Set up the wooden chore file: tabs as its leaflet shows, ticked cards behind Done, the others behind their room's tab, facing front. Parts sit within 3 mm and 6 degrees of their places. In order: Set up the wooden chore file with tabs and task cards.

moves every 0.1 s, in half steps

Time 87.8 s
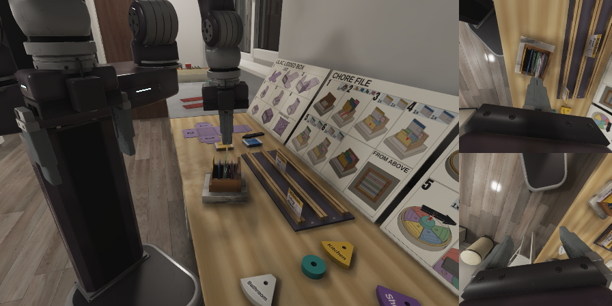C526 R449544330500600500562500579094e421425346 L496560386503600500600496508000e472440409

Re502500499 L480506501500502500500e490506501
L487506500
L494504500
L497502500
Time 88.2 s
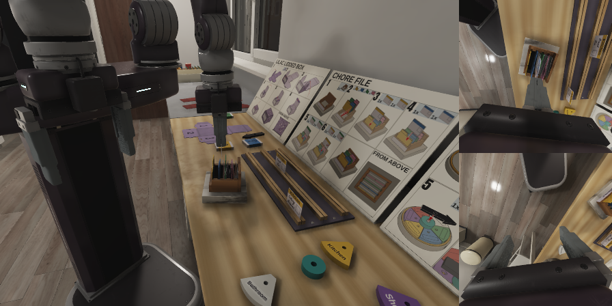C526 R449544330500600500562500579094e421425345 L493561385504600500600496507000e471441409

hold
L498500501
hold
hold
L498510501
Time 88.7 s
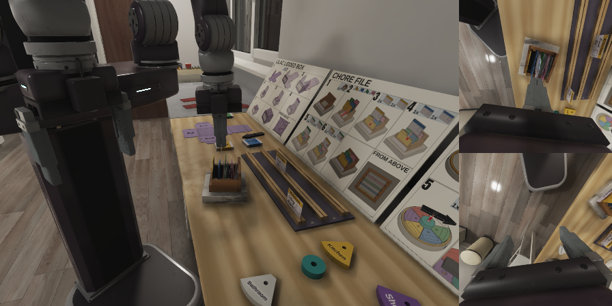C526 R449544330500600500562500579094e421425345 L493561385503600500600497507000e471441408

L498524501
L498536501
L500540500
L498538501
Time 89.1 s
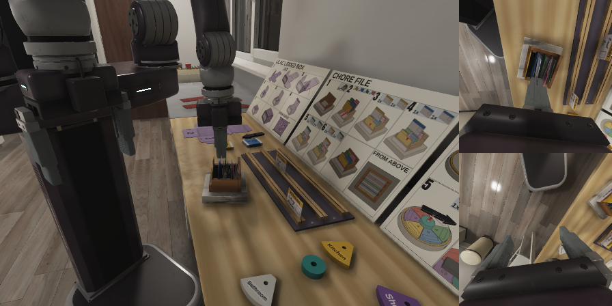C526 R449544330500600500562500579094e421425345 L493570385503600501600497507000e474446405

L498530501
L498520501
L500510500
hold
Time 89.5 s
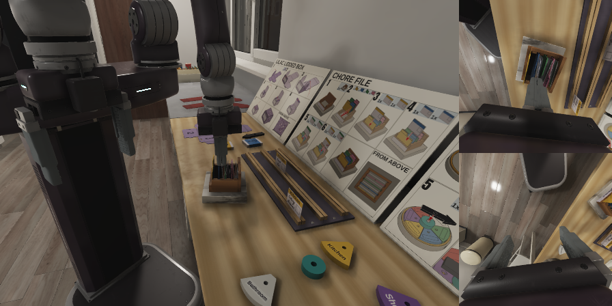C526 R449544330500600500562500579094e421425345 L493574385503600500600497507000e476450403

hold
hold
L498500501
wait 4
L497498503
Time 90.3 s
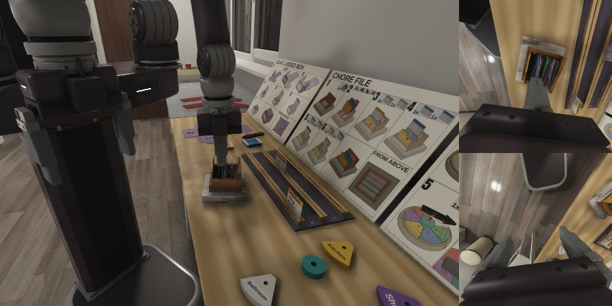C526 R449544330500600500562500579094e421425345 L493574385503600500600497507000e476450403

hold
L498498501498500501513
hold
L498500501500500500500
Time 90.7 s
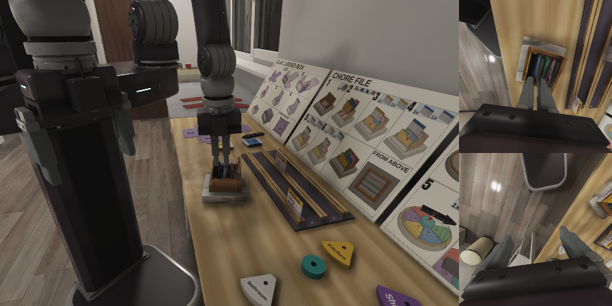C526 R449544330500600500562500579094e421425345 L493574386503600500600497507013e477450403

hold
L497496500
L498490501
L501484502
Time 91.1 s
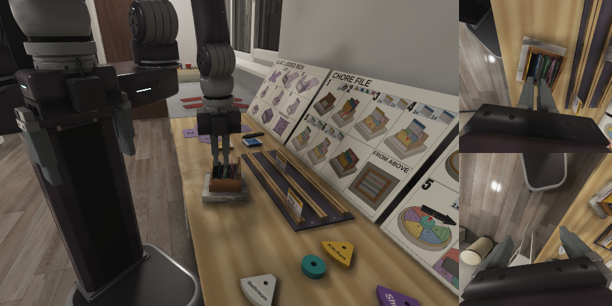C526 R449544330500600500562500579094e421425345 L493573385503600500600497507013e476449403

L513480510500498500500
L530480519500496500500
L556486531500492500500
L579492540501490502500
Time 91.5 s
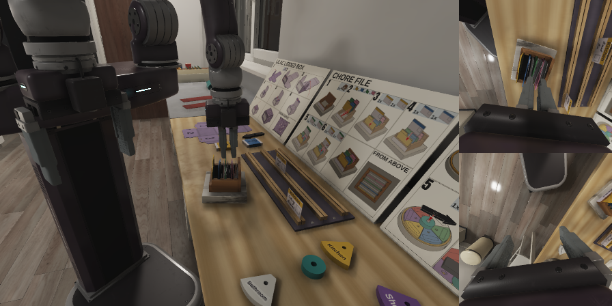C526 R449544330500600500562500579094e421425345 L500569389503600500599497510013e479447407

L591496548500488503500
L597498551500488500500
L597502551500488500500
L594506551502488499500
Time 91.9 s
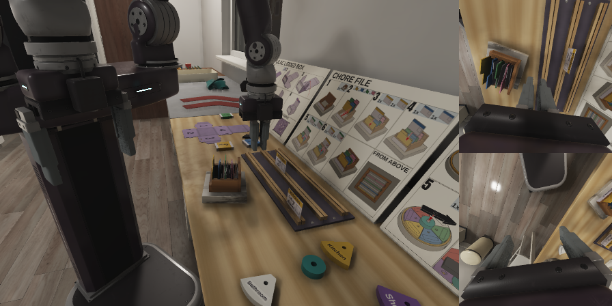C526 R450544330500600500562500579094e421425345 L519570399501600499598500518013e491449414

L582514546502490499500
L568524536502492499500
L549530526502492499500
L531532518502494499500
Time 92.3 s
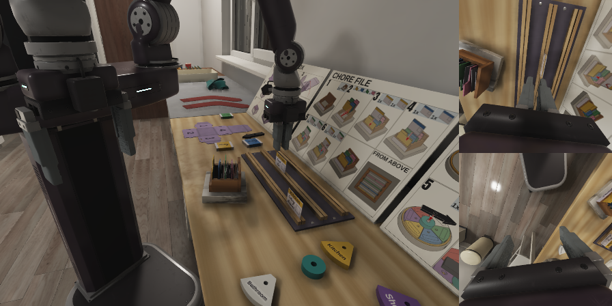C526 R450544330500600500562500579094e421425346 L534574407500600499597500525013e501456418

L516530510502496499500
L508524503502496499500
L504516502
L501510502
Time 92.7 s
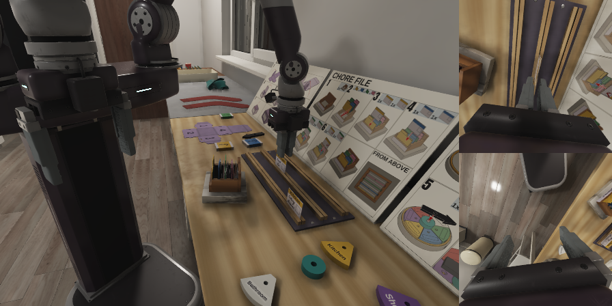C526 R450544330500600500562500579094e421425346 L537580408500600500596500527013e504461418

L498504501
hold
L497500500
hold
